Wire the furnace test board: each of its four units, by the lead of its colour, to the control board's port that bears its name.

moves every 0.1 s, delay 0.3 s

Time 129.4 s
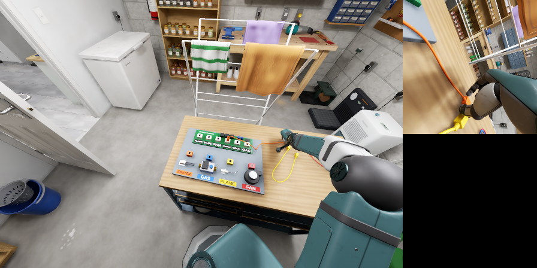C552 R626668367541591509500491600013t515527624i516567625m506544575e578565273 E558552

Rt501504500i501495500
Ri500495500
Rt501504500i500495500
Rt501501500i500498499m500500499
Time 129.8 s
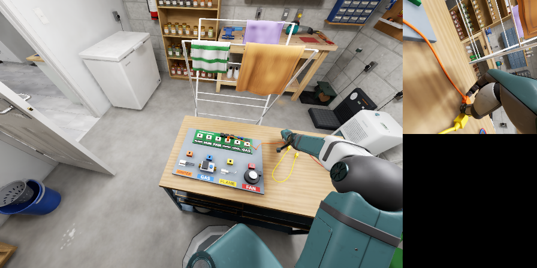C552 R626668367541591508500491600009t514530624i515563625m506544575e578565273 E558552

Rt502505499i501494498m500500497
Rt502507498i501493497
Rm500500497
Rt502508498i501493498m500500497
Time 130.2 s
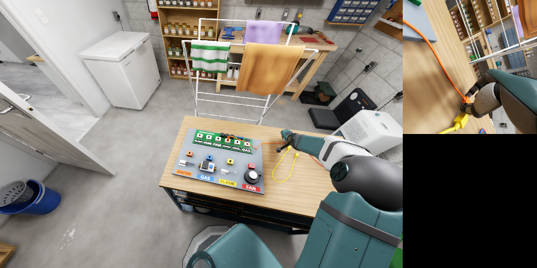C552 R626668367541591508500491600006t514531624i515561626m506544575e578565273 E558552

Rm500500497
Rm500500497
hold
Rm500500497
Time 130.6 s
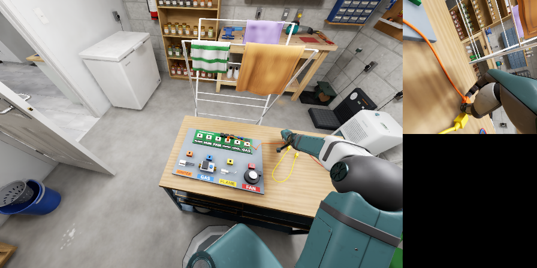C552 R626668367541591508500491600006t514531624i516560625m506544571e578565273 E558552

R499492501
R498473500
R493454499501501501500i501494498m500500497
R486443497502502503500t501505499i501497499
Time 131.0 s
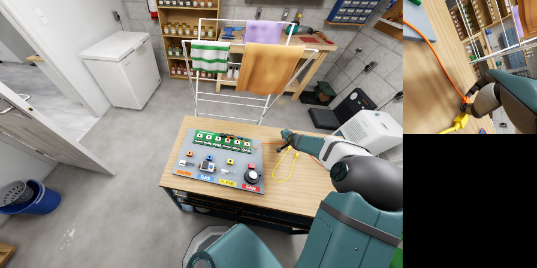C552 R626668367541591508500491600006t514531624i516560625m506544567e578565273 E558552

R477444496503502505500t501504499m500500499
R468448496504503507500i500497499m500500502
R458463494505504509500t500505499i500495499
R447482492506504512500t500506499
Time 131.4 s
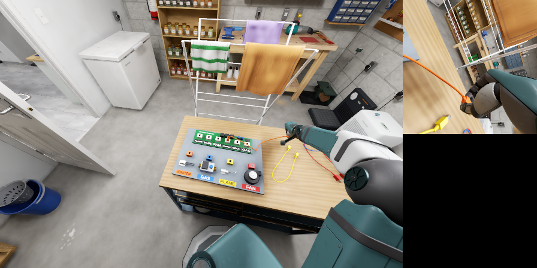C552 R620646366537592510503488599006t515531624i516561625m507544564e572553263 E558552

R441496491507505514500i501493498
R438500491507504515500t500507498m500500499
R437500491506504515500i501492498m500500498
R437500491505503515500t500508498m500500497
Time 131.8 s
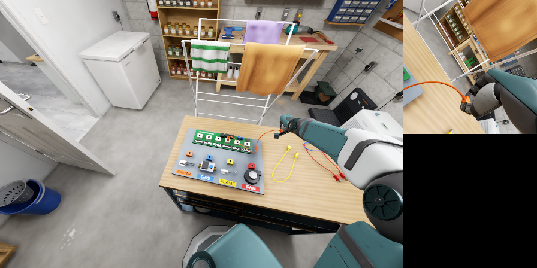C552 R602637363525595516510481598006t515532624i515561626m507544566e565546256 E558552

R437500492505503516500t501508498m500501498
R437500492504502516500m500501498
R436500491503502516500
R436501491503501516500
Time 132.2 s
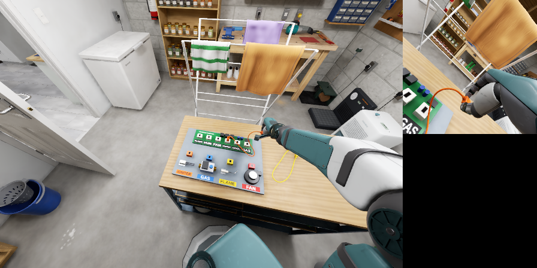C552 R572637359503597525521475595006t514532624i515560626m507545564e555540249 E558552

R436501491503501517500
R436501492502501517500
R436501492501500517500
R436500491500500517500
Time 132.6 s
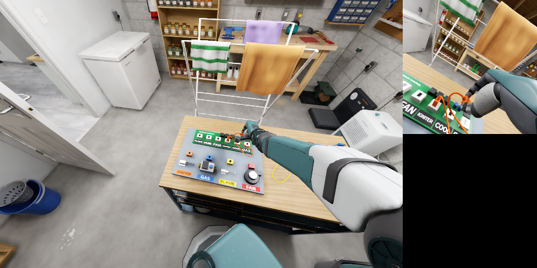C552 R549637356484594529528476593006t514532624i515560626m507545563e551539246 E558552

R436500491500500517500
R436501491499500517500
R436502492498500517500
R436504492497500517500
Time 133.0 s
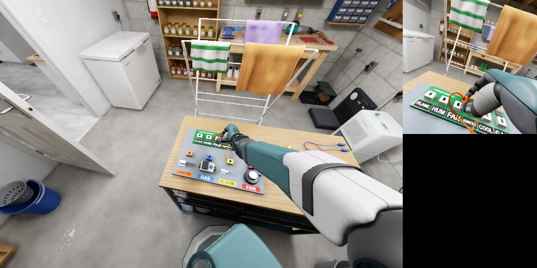C552 R522637352462587530534483592006t514532624i515560626m507545563e545538244 E558552

R440513492497500516500
R446526492497500514500
R455535493497500511500
R465535495497500509500
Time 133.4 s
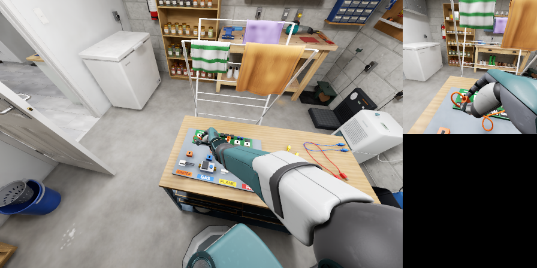C552 R496638349442576528537494593006t514532624i515560626m507545563e538540246 E558552

R477530496498500506500t500506498i501493498
R489525498i501494498m500500501
R499517498499499499500t500503499i501496499m500499502
R505507498499499497500t500504499m500499503
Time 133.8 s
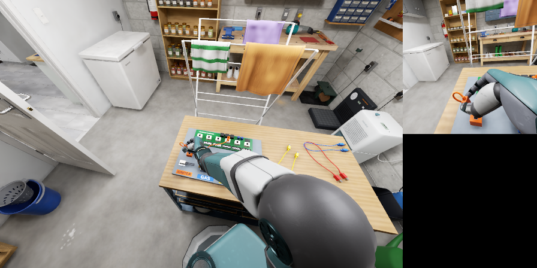C552 R478652347430567524537505593006t514532624i515560626m507545563e528548257 E558552

R507500498497497492500m500499503
R507497499495493487500m500500503
R505497500495491485500
R503497500496490486500
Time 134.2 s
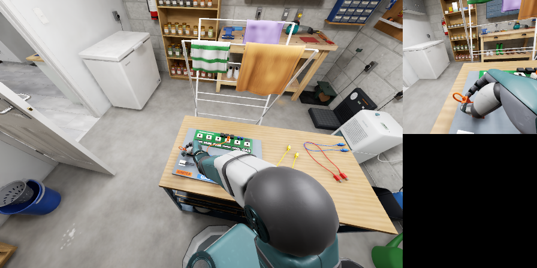C552 R478657346432570522536505593006t514531624i516560626m507544565e527550260 E558552

R502498500497492489500
Rt502504500
R499498501
R497495501500499500500
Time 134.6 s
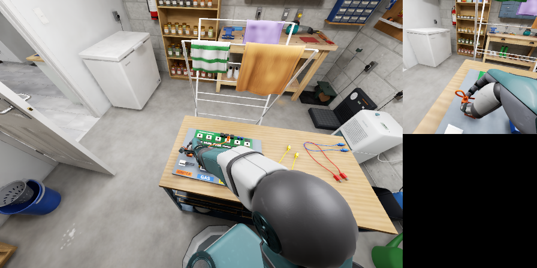C552 R480656345445583510525505597006t513531624i516560626m507544567e528548257 E558552

R497491501
R499487500t501505499i501495499
R500488500
R500493500
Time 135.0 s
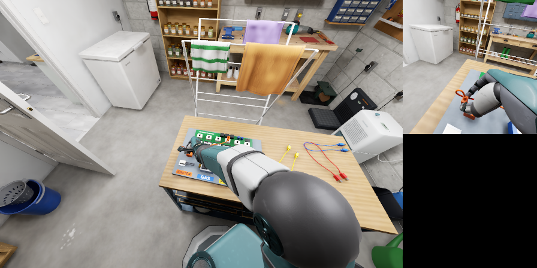C552 R480655346448585508522505597006t515531625i516560626m507544567e528548257 E558552

hold
hold
hold
R508492497502502501500t501508498i500492498
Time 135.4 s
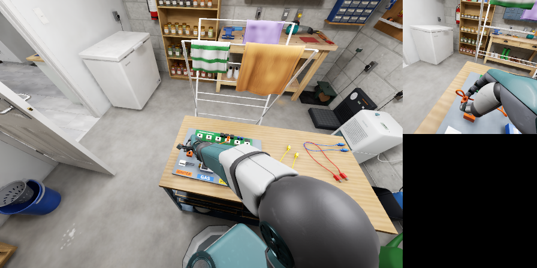C552 R480652346448585507522505597006t515531625i516560626m507544567e529546255 E558552

R515487495504503502500t501509498i501491498m500500499
R514496495504503502500i501491497m500500498
R508510497m500500497
R503512499
hold
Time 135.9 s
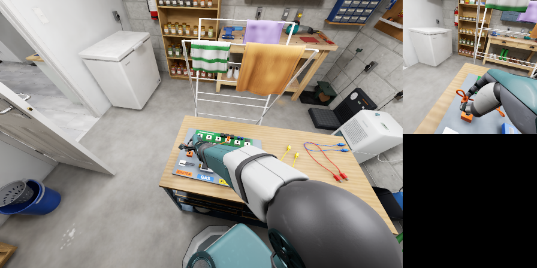C552 R483649345446584511524503597006t515531625i516560626m507544567e531544252 E558552

hold
hold
hold
hold
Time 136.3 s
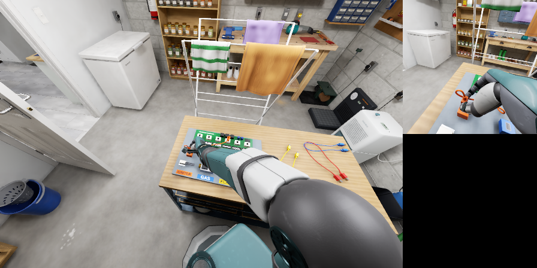C552 R485652344446583513526502597006t515531625i516560626m507544565e531545253 E558552

R500503500
R500506501
R500506501
R500505500
